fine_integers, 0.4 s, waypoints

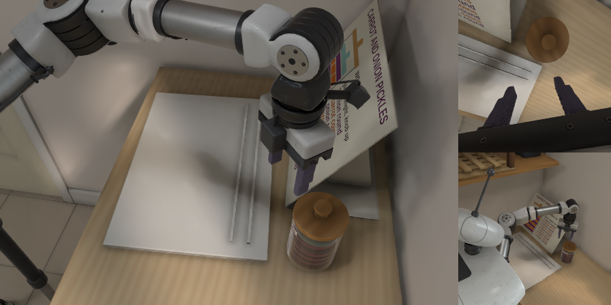R 791 140 235, 1 0 -100, 61 -79 0, 60. Base. Camera 765 -260 717, -11 66 -75, 99 15 -1
79134,13962,23459,-29756,-10058,-131,5974,0,0,0

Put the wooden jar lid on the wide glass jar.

done
